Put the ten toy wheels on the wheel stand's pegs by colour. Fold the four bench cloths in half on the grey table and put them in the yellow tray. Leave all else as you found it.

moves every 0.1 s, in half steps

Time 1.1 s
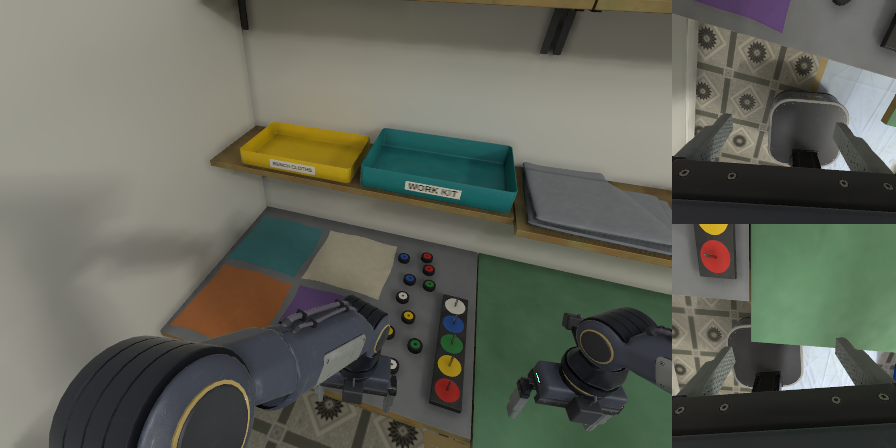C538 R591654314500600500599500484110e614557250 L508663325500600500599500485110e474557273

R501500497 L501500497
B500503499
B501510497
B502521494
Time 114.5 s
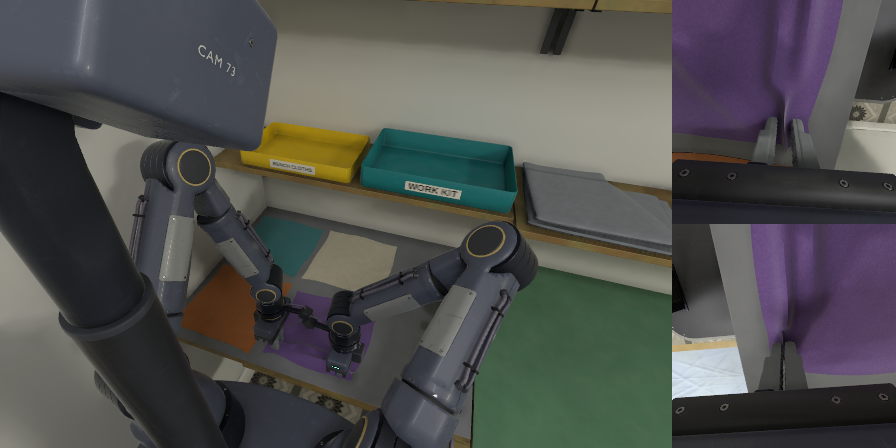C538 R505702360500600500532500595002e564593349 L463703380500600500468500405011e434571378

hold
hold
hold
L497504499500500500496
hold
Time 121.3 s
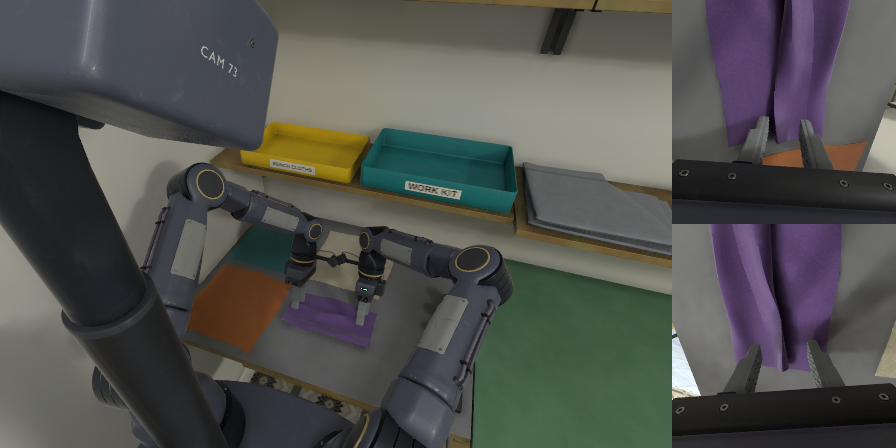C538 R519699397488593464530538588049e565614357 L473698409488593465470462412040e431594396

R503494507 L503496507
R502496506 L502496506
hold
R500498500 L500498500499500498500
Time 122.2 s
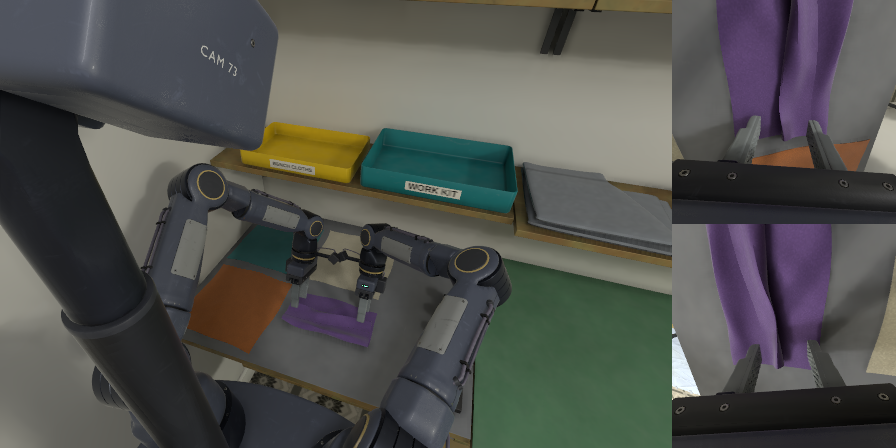C538 R519698399488593464530538588049e565615358 L474698411488593464469462413050e431595396

R498500496507500497500 L498502496508500499500
R500502494513500495500 L498502496515500494500
R498502494517500493500 L498502494521500493500
R498502494521500493500 L499504492525498492500
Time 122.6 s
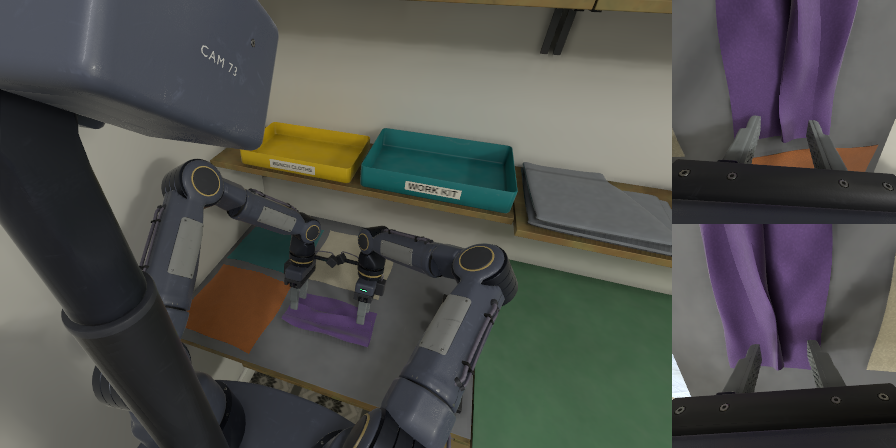C538 R519699398491596472531529591049e566611356 L474699410491596474468472409050e429590394

R498504494527500491500 L498504490528498490500
R497504493528500490500 L498504490528500490500
R497504493527500491500 L499504492531500491500
R498504494527500491500e503474486 L498504494531500491500
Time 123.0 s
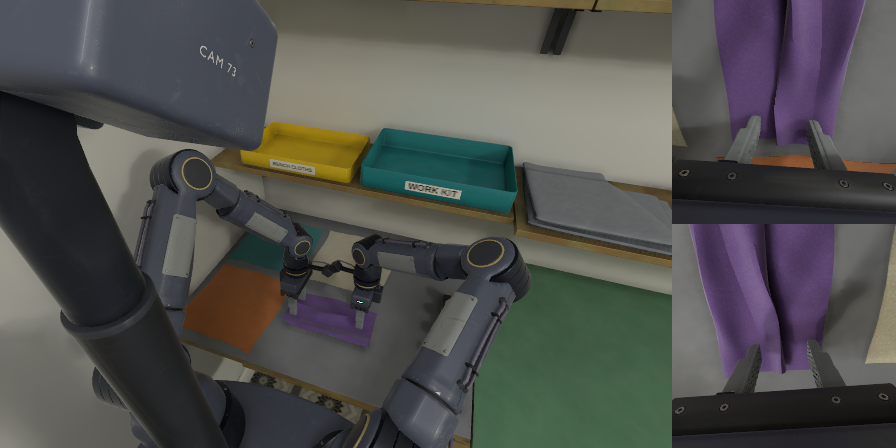C538 R519700397497600492532509594049e567604352 L473700409498600495468494405050e429582388

R498502496525500492500 L498502496527500491500
R500502500521500493500 L501500502517500493500
R502500506515500494500 L504500509507500497500
R504500509507500497500 L504500516
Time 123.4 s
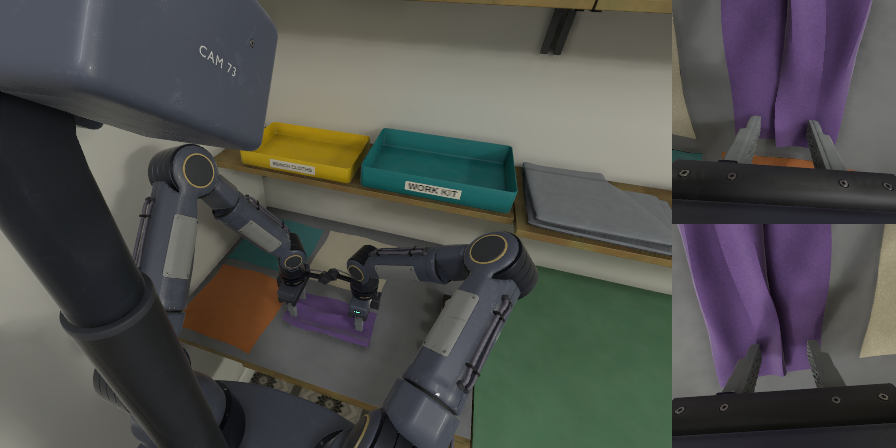C538 R519701398503600507532493594049e567599350 L474701409502600508468508406050e432578384

R504498514 L505500517
R505498513 L504498516
R505498513 L506498515
R505500513 L506498515
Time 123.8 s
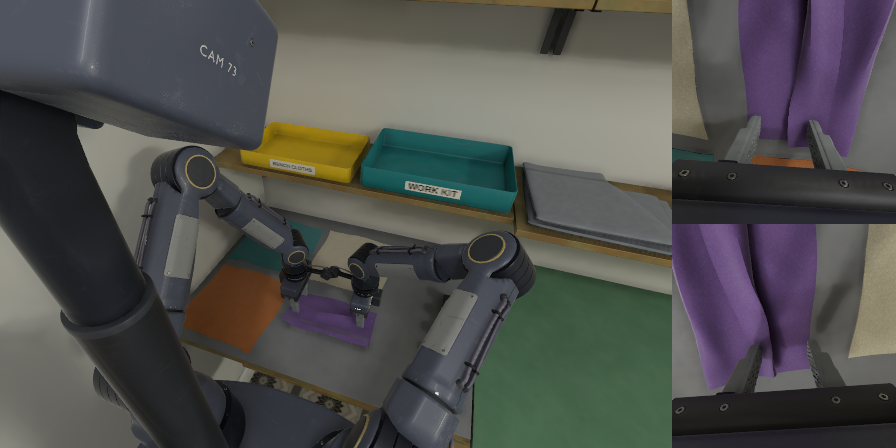C538 R520701401503600508532492594049e566600351 L475701413502600508468508406050e432579386

R504500516 L506500515
R504500516 L504500516
R504498514 L504498516
R505498511 L504498514
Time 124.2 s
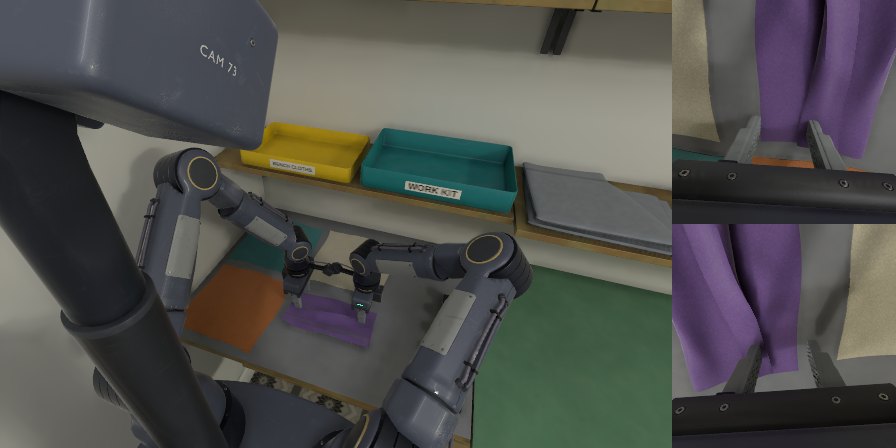C538 R521701404503600508532492594049e566601352 L476701417502600508468508406050e432581387

R504498509 L505498511
R503498507 L503500507
R502498504 L502500504
R501498502 L501498502
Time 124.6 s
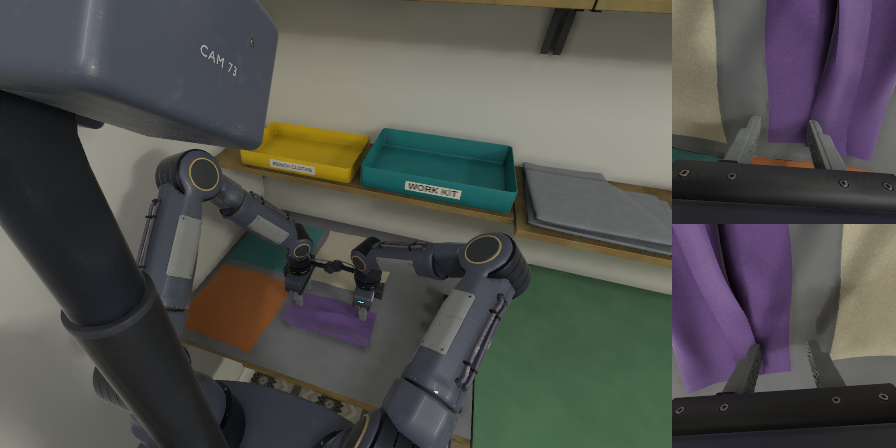C538 R522701406503600508532492594049e566602352 L477701419502600508468508406050e432582388

hold
hold
hold
R498492496502500499500 L498492496502500499500
R497482493504500498500 L497482493504500498500
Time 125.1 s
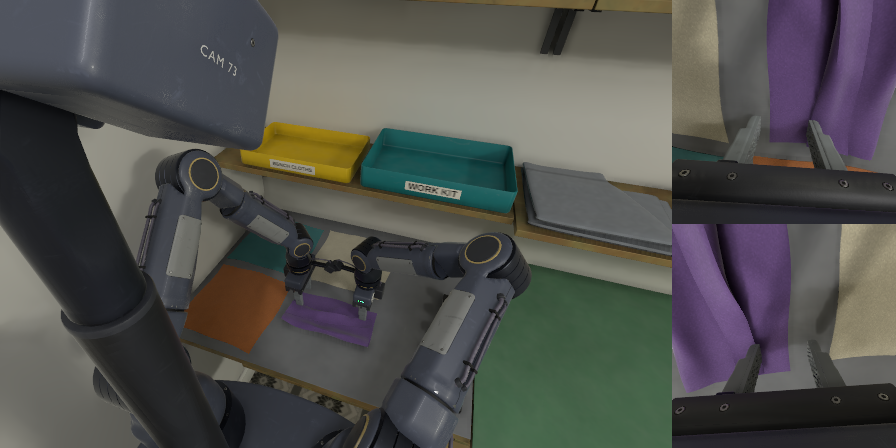C538 R522700406503600508532491594049e566601352 L477700419502600508468509406050e432582388

R494470485507500497500 L496470484506500498500
R491464478509500496481e501470482 L493464479509502496480
R487468469517500495500 L490470472517502495500
R486480462523500493500 L488478466523500493500
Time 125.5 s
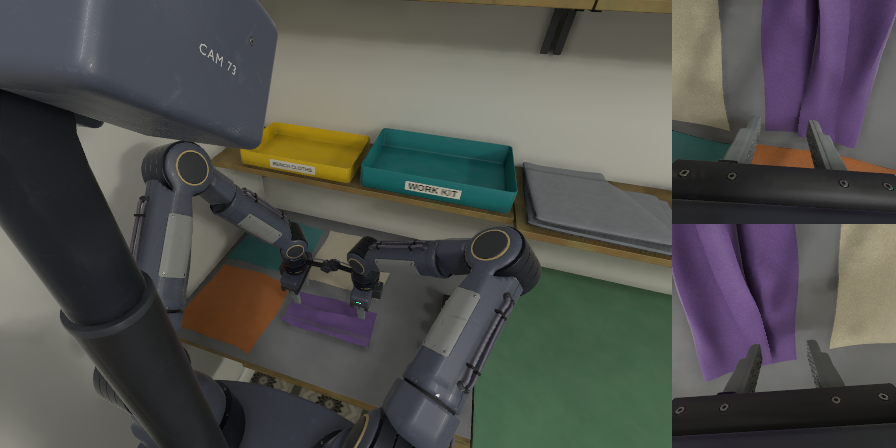C538 R520694402506598516532483593041e566594348 L476694415505599516468517407050e431574381

R486490460523500493500 L489488463522500491500
R486494462521500493500 L491494467522500491500
R488496466518500492500 L491498469521500493500e583472433
R490498472515500494500 L488500466514500498500e546484459
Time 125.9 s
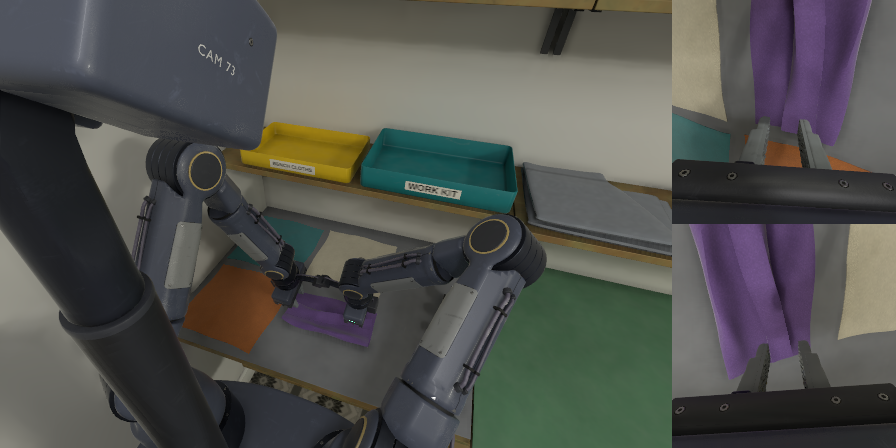C538 R517692394511594532530466589030e562587345 L474692408511594533469534411030e443565368

R492498475513500495500 L489500474510498498500e489498500
R492498480511500495500 L493498483511498495500e464504522
R492498480511500495500 L496496484513500495500e464506524
R494498481510500498500 L498496486511500495500e472506521
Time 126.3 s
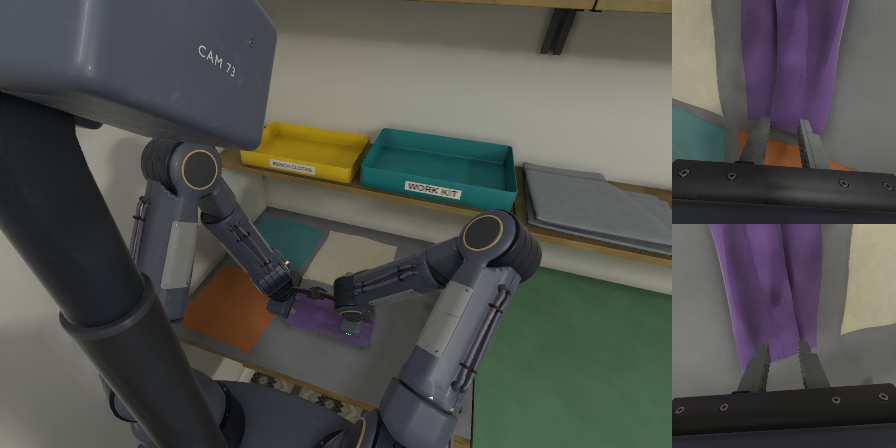C538 R516692390515590540529457586030e560585345 L472692403513591540470542414030e439565369

R494498481510500498500 L498496486511500495500e479508517
R496498486507500497500 L497498488e488506512
R497498493 L498498494504500498500e496502506
hold
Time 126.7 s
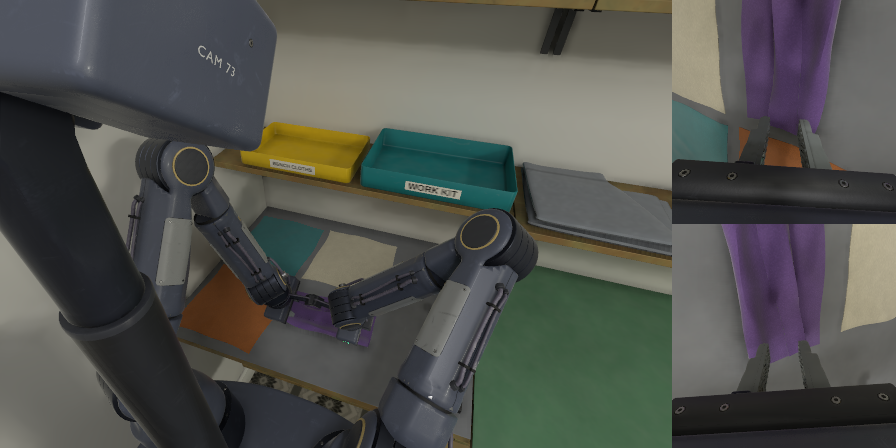C538 R515692387516588545528453583030e559585346 L472692401515588545471547417030e436566372

hold
L498500496
R498498494502500499500 L498500494502500499500
R496498491506500498500 L496500491504500498500
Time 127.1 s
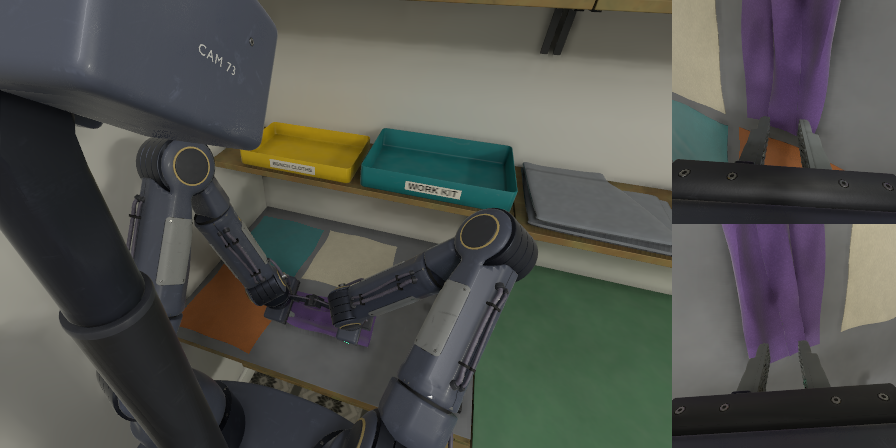C538 R515692387516588545528452583030e559585346 L472692401515588545471548417030e436567372

R496500484509500496500 L494500485507500497500
R494500481512500497500 L494500481513500495500
R492500475516500496500 L493500477517500493500
R491504473517500495500 L491502473519500494500
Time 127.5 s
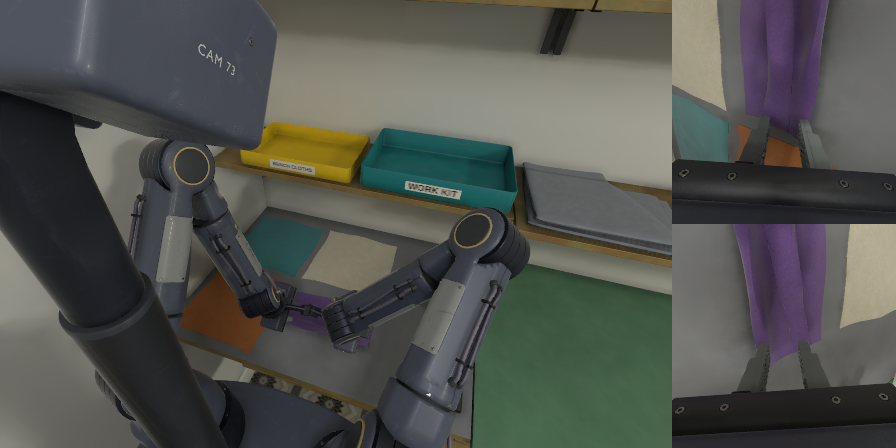C538 R514692383518583552527445579030e557587349 L470692397518583552473556421030e435570376

R492510475517500495500 L492510475517500495500
R493516479515500494500 L495518478513500495500
R496520486511500495500 L496522486509500496500
R496520491507500497500 L496520491507500497500
